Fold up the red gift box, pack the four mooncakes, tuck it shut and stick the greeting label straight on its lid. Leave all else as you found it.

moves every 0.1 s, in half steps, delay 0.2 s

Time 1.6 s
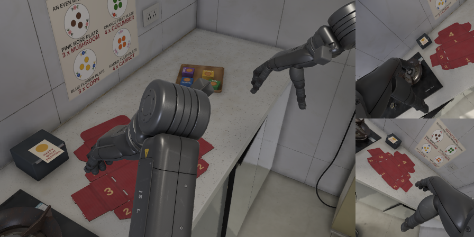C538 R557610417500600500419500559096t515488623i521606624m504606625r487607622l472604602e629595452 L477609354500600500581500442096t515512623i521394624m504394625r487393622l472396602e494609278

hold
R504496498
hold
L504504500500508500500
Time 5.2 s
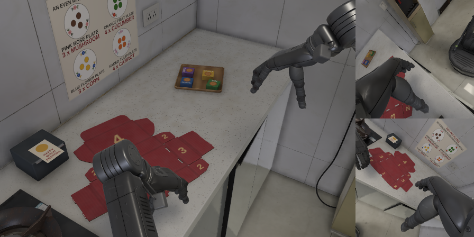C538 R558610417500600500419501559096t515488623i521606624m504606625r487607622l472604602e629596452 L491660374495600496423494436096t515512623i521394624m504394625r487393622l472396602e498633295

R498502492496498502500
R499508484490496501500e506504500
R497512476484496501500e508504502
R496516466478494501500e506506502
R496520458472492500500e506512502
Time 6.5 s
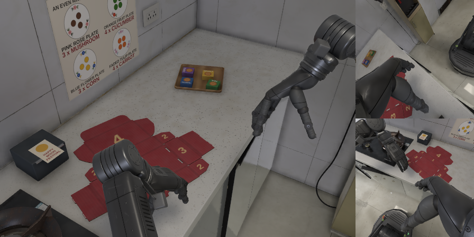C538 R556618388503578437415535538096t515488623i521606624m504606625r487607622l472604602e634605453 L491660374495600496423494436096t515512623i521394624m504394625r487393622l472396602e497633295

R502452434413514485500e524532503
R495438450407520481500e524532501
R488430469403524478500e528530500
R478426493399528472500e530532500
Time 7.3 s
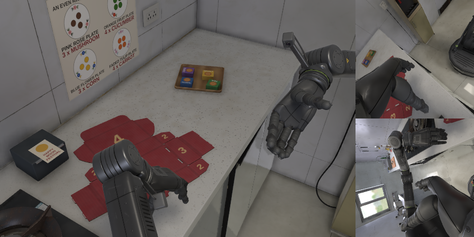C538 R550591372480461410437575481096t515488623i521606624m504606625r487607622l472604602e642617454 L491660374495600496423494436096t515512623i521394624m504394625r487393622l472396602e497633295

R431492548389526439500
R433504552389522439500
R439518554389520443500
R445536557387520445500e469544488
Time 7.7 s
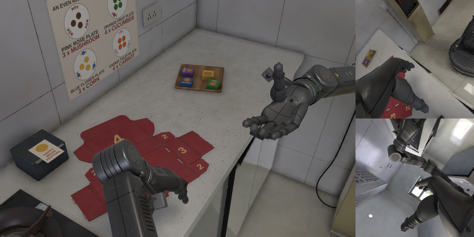C538 R534586384440427467459563434096t515488623i521606624m504606625r487607622l472604602e638624453 L491660374495600496423494436096t515512623i521394624m504394625r487393622l472396602e497633295

R453556555387520447500e473540488
R463572550389520449500e475538486
R471588542393520452500e475542484
R482596535395524454500e475540484
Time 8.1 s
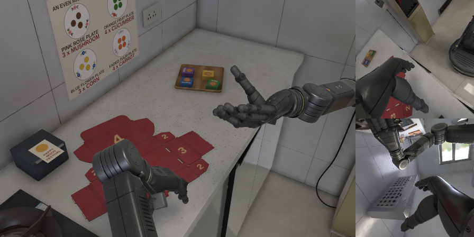C538 R522597398415456529463510408096t515488623i521606624m504606625r487607622l472604602e632633450 L491660374495600496423494436096t515512623i521394624m504394625r487393622l472396602e498633295

R492604526398526456500e477540483
R503606516404530460500e479538481
R514608509408532463500e481538481
R524606499414534465500e483536481
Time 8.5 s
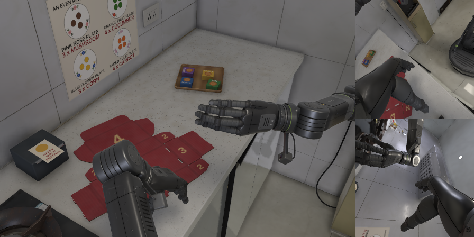C538 R518620406418518554443460428096t515488623i521606624m504606625r487607622l472604602e628642447 L491660374495600496423494436096t515512623i521394624m504394625r487393622l472396602e497633295

R530602494422536465500e483534481
R535592488428538468500e483534479
R541586486436538470500e487532479
R543576483444536473500e489528481
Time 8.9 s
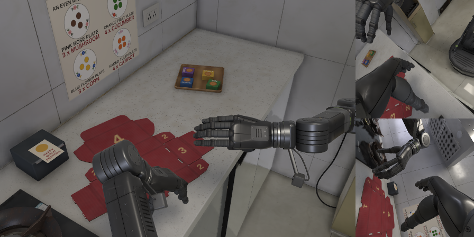C538 R523641406438563547421447469096t515488623i521606624m504606625r487607622l472604602e626647444 L491660374495600496423494436096t515512623i521394624m504394625r487393622l472396602e497633295

R543566483453534473500e489524481
R543558481459534476500e489522481
R541550482465532478500e491522483
R539542484471528480500e493520486
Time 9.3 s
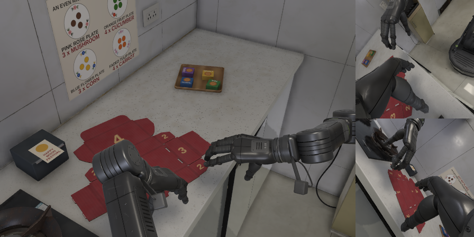C538 R534661402467591525409463516096t515488623i521606624m504606625r487607622l472604602e623655439 L491660374495600496423494436096t515512623i521394624m504394625r487393622l472396602e498632295

R535534486477524483500e495516488
R531524488483520487500e495512490
R525520487487516489500e494510492
R519514491490512491500e496508494
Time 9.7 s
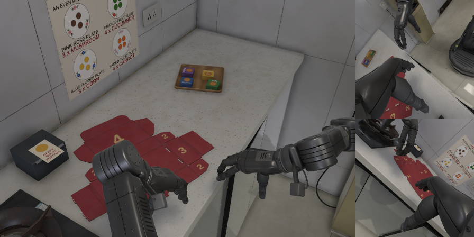C538 R542670398483598511410480540096t515488623i521606624m504606625r487607622l472604602e622658436 L491660374495600496423494436096t515512623i521394624m504394625r487393622l472396602e497633295

R512508495494508494500e498504496
R508502498
R504500498500502500500
hold
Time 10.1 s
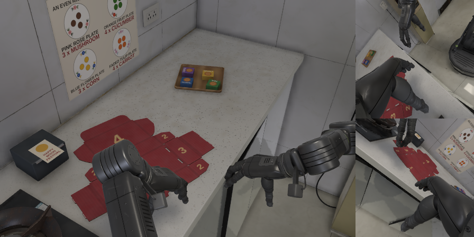C538 R545673397489599506413488548096t515488623i521606624m504606625r487607622l472604602e622659435 L491660374495600496423494436096t515512623i521394624m504394625r487393622l472396602e498633295

R500498498500500500500
hold
hold
B504496500
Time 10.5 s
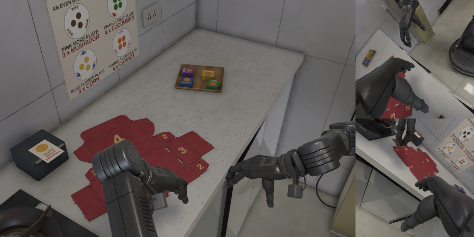C538 R545673397489599506413488548096t515488623i521606624m504606625r487607622l472604602e622660435 L491660374495600496423494436096t515512623i521394624m504394625r487393622l472396602e498633295

B513489500
B523481500
B532473501
B539466501
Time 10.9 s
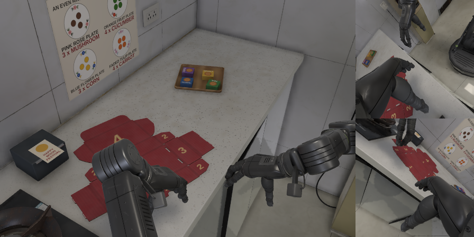C538 R545673398489599507413487548096t515488623i521606624m504606625r487607622l472604602e621660438 L491660375495600496423494436096t515512623i521394624m504394625r487393622l472396602e497633298

B544461501
B547459500
B549458501
B548459501
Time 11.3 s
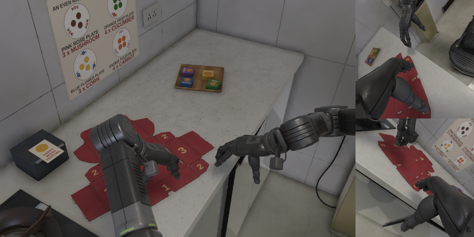C538 R539673423489599506413488548096t515488623i521606624m504606625r487607622l472604602e615660465 L485660400495600496423494436096t515512623i521394624m504394625r487393622l472396602e491633325

B545461501
B540465500
B533471500
B525479500
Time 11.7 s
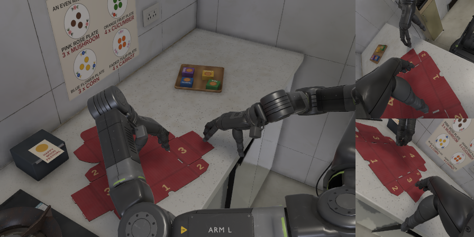C538 R533673449489599506413488548096t515488623i521606624m504606625r487607622l472604602e608660490 L478660426496600495424494436096t515512623i521394624m504394625r487393622l472396602e485633349

B516487501
hold
hold
R502496496
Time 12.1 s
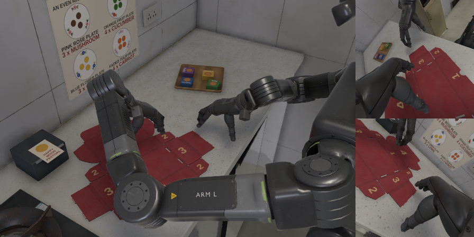C538 R530673461489599506413488548096t515488623i521606624m504606625r487607622l472604602e606660499 L475660438495600495424493436096t515512623i521394624m504394625r487393622l472396602e482633358

hold
hold
hold
L502498500
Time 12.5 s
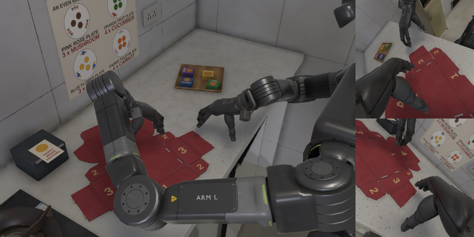C538 R530673460489599506413488547096t515488623i521606624m504606625r487607622l472604602e606659499 L476660437495600496424494436096t515512623i521394624m504394625r487393622l472396602e482633358

hold
hold
hold
hold
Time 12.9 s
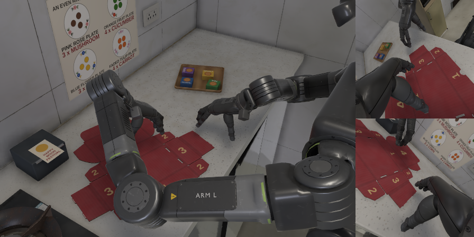C538 R530673460489599506413488547096t515488623i521606624m504606625r487607622l472604602e606659499 L476660437495600496424494436096t515512623i521394624m504394625r487393622l472396602e482633358

Re503520484
Re504548460
Re506568438
R502498498e504572426
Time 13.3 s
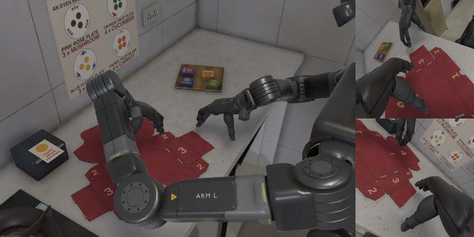C538 R530673460489599506413488548096t515488623i521606624m504606625r487607622l472604602e606661498 L475660437495600496424494436096t515512623i521394624m504394625r487393622l472396602e482633358

Re503568420
Re501562414
Re497556408
Re496548404
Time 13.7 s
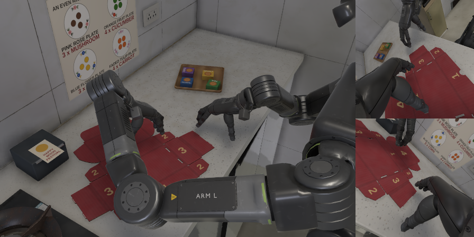C538 R530673460489599506413488547096t515488623i521606624m504606625r487607622l472604602e607678479 L476660437495600496424494436096t515512623i521394624m504394625r487393622l472396602e482633358

Re492544397
Re490534397
Re492522423
R502498500
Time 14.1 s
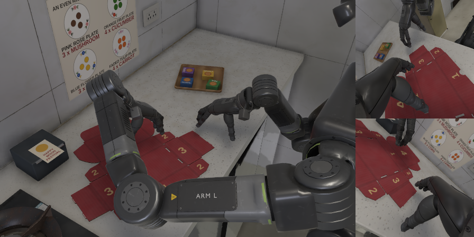C538 R530673460489599505413488548096t515488623i521606624m504606625r487607622l472604602e606687458 L475660437495600496424494436096t515512623i521394624m504394625r487393622l472396602e482633358

hold
hold
hold
hold
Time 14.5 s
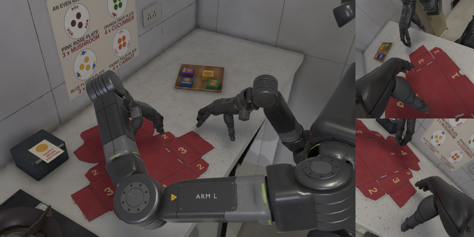C538 R530673460489599506413488547096t515488623i521606624m504606625r487607622l472604602e605688454 L475660437495600496424494436096t515512623i521394624m504394625r487393622l472396602e482633358

Lt501511495i501493497m500486496r498487495l497495497
Lt501516493i502494498l496496498
Li502494498m500486496r497487494l496497498
Li502494497m500487494r498487493l497497497
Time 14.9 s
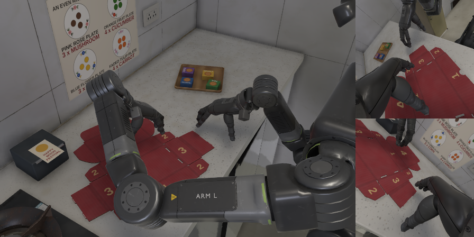C538 R530673460489599506413488547096t515488623i521606624m504606625r487607622l472604602e605688454 L475660437495600496424494436096t516521619i522390623m504383623r486383618l469392600e482633358

Li501495498m500487494r498488492l498496497
Li501494497m500487493r499488492l498494496
Li501495497m501491495r499489491l498494494
Li501495497m501493496r499491492l499497497
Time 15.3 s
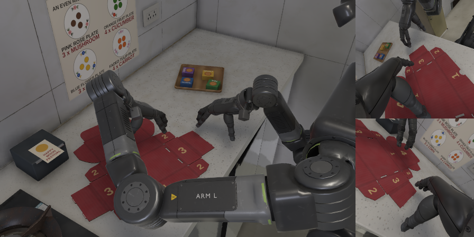C538 R530673460489599506413488547096t515488623i521606624m504606625r487607622l472604602e605688454 L475660437495600496424494436096t516527616i524385620m504367615r484368609l466387596e482633358

Li500494496m500495497r499493494l499497497
Li500492495m500496498
Li501492495m500496498
Li501492494m500496498l499496497
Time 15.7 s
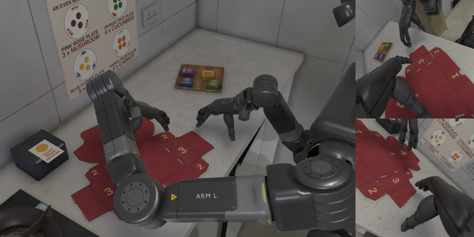C538 R530673460489599506413488547096t515488623i521606624m504606625r487607622l472604602e605688454 L475660437495600496424494436096t516527616i524379616m504359611r483358600l466386595e482633358

Li501494495m500496498r500500499
Li500494495m500496498l499497497
Li501492493m500496497r500500499l499497496
L504496500i501493493m500496497l498497496
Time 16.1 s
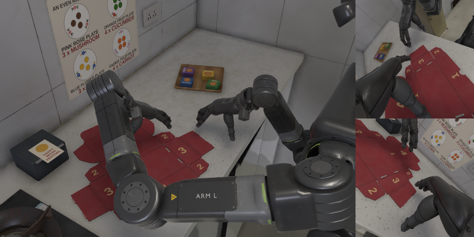C538 R530673460489599506413488547096t515488623i521606624m504606625r487607622l472604602e605688454 L475660437495600496424494436096t516528616i525369610m504354608r482357600l465383592e482633358

Li501494494l498496495
Li500495495l499497497
L504496498i500497497
hold
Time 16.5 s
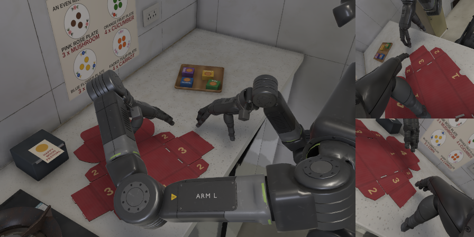C538 R530673460489599506413488547096t515488623i521606624m504606625r487607622l472604602e605688454 L476660437495600496424494436096t516528616i526360601m504349605r482357599l462378587e482633358

hold
L502534500
L500572500
L500592500
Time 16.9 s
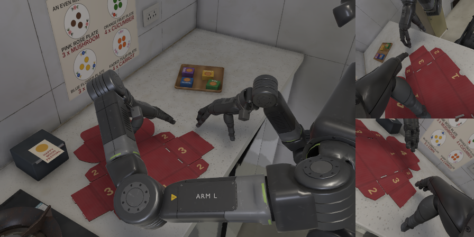C538 R530673460489599506413488547096t515488623i521606624m504606625r487607622l472604602e605688454 L476662437495600496424494436096t516528616i526358599m504349605r482357599l462377586e483634358

L500588502
L502584502
L502574500500500502500
L502554500
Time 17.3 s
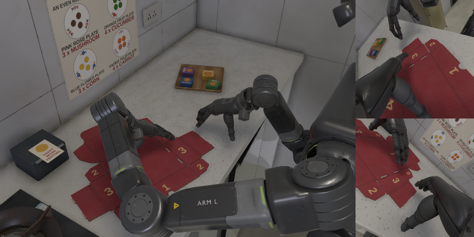C538 R530673460489599506413488547096t515488623i521606624m504606625r487607622l472604602e605688454 L475681437496600495424494436096t516528616i526358599m504349605r482357599l462377586e486642357

L504532500
L504520500
L504518502
L515512517500496500500
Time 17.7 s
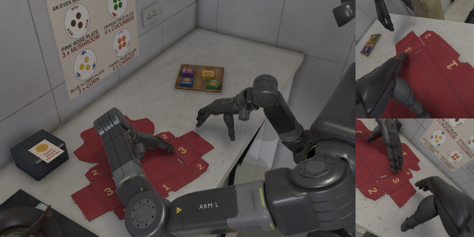C538 R530673460489599506413488547096t515488623i521606624m504606625r487607622l472604602e605688454 L476690437495600495424493436096t516528616i526358599m504349605r482357599l462377586e487646357

L530504534500490500500m500500499
L541502545500488500500m499498497e505504518
L543502549500488500500t499498501m498498497
L541500549500488500500t499496502m497501500
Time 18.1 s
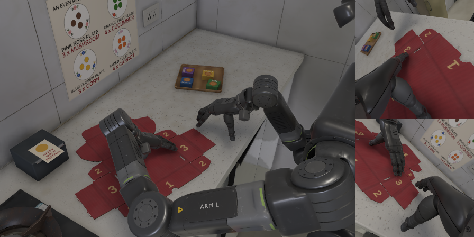C538 R530673460489599506413488547096t515488623i521606624m504606625r487607622l472604602e605688454 L479691442495600495427493432096t516529615i526358599m505348604r482357599l462377586e488647359

L541500547500488500500t498494503m498503503
L541500545500488500500t496493503m499506506
L541500545502488500500t496495503m501505507
L541502545502488500500t498497502m503504506
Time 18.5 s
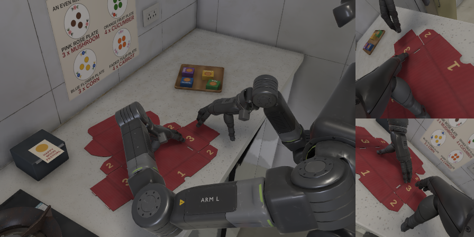C538 R530673460489599506413488547096t515488623i521606624m504606625r487607622l472604602e605688454 L488691452495600494433493426096t514528615i526358599m503349603r482357599l462377586e490648365

L541502547500488500500t498500500m504504505
L541504547498488500500t495502498m504503503
L539500544498488500500t494500498m502497496
L526478528
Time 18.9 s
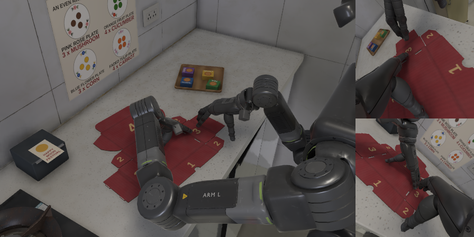C538 R530673460489599506413488547096t515488623i521606624m504606625r487607622l472604602e605688454 L495691462496600495440494420096t510527616i526358599m507351607r482357599l462377586e493649371

L511448511t488497499m496498497
L500422494m496501500
L497412482502500500500m497501501
R502498496 L494408468504498498500m500501501e473464474
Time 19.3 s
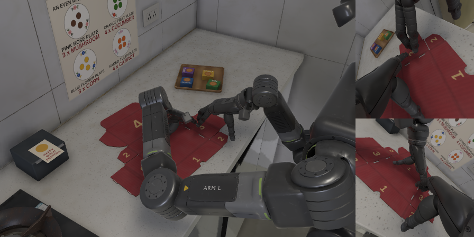C538 R530673461489599506413488548096t515488623i521606624m504606625r487607622l472604602e605688454 L499682465496600494442493419096t498525614i526358599m504348603r482357599l462377586e492646374

R502500494e505498510 L492404457504500496500t499500500
Re505498512 L491402451504500496500
R502500498 L491408453504500496500
L494440470
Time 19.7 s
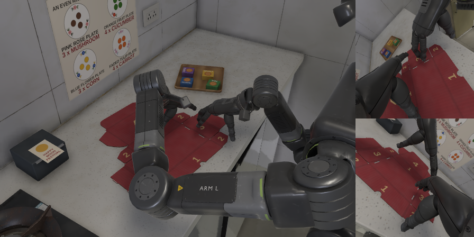C538 R530673460489599506413488548096t515488623i521606624m504606625r487607622l472604602e606688456 L497663457498600498443497418096t495522616i526358599m504349605r482357599l462377586e487639368

hold
hold
L502498502
hold
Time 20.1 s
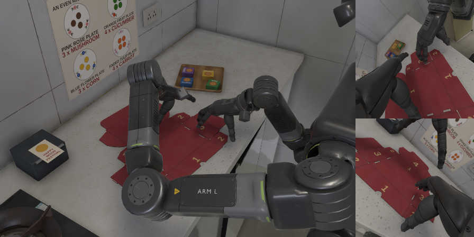C538 R530673460489599506413488547096t515488623i521606624m504606625r487607622l472604602e606688456 L496656453499600499443498418096t495522616i526358599m504349605r482357599l462377586e485636365

hold
hold
R504496498
hold
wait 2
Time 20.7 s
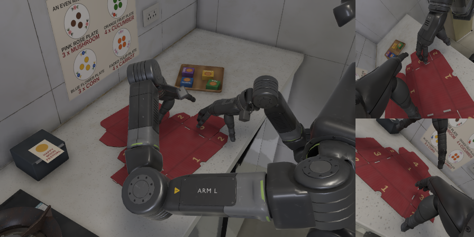C538 R530673460489599506413488547096t515488623i521606624m504606625r487607622l472604602e606688456 L496656454499600498443498418096t495522615i526358599m504349605r482357599l462377586e485636366

Lt515489507i496524519m500538520r505528520l509517515
Li495536525m500543521
Lt512490506m500528511
Lt506496503m500513503r501514506l502505504
Lt504499501r500510503l501503502
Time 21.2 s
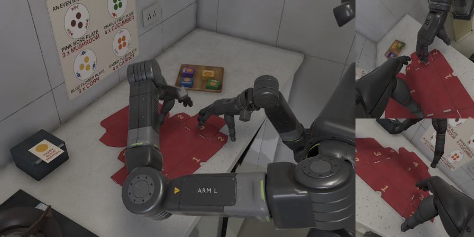C538 R530673460489599506413488547096t515488623i521606624m504606625r487607622l472604602e606688456 L496656454499600498443498418096t508514621i522385620m504386624r487382618l470392600e485636366

Lt504501500l501501501
Lt503501500
hold
hold
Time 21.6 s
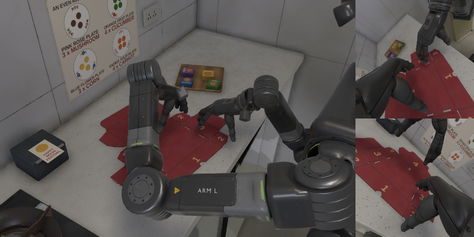C538 R530673460489599506413488547096t515488623i521606624m504606625r487607622l472604602e606688456 L496656454499600498443498418096t514512623i521394624m504393625r487393621l472396602e485636366

Rm500499500
Ri498500500m500485500r500492501l500499501
Ri496500500m500453485r500462496l502480507
Ri495500500m501445465r502437471l505448498
Rm502459453r502448450l507438471
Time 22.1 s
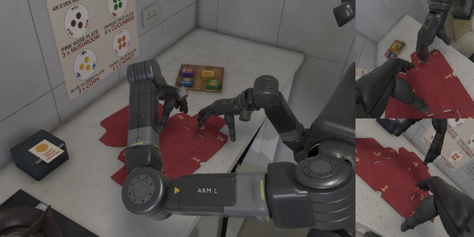C538 R530673460489599506413488547096t515488623i520606624m504596625r487601622l472603603e606688456 L496656454499600498443498418096t515512623i521394624m504393626r487393621l472395602e485636366

Ri498500500m502483465r502475452l505460452
Rr501496474l502487464
Rl500500483
Rl500501496
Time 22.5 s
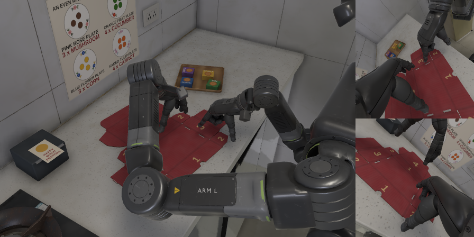C538 R530673460489599506413488547071t515488623i516604624m506544579r489540575l479538577e606688456 L496656454499600498443498418096t515512623i521394624m504393626r487393621l472395602e485636366

Rt500505501i500495501r500500498l500501497 L502506500t500495501i500505501m500506500r500506500l500504502
Rt500511502i500489502r500500499 L500520504500502500500t500489501i500511501m500512500r500512500l500508504
Rt500512501i500488501 L498532508500504500500t500489501i500512501m500511500r500512500l500508504
Rt500511499i500487495 L496536508500504500500t500487500i500512500m500511500r500512500
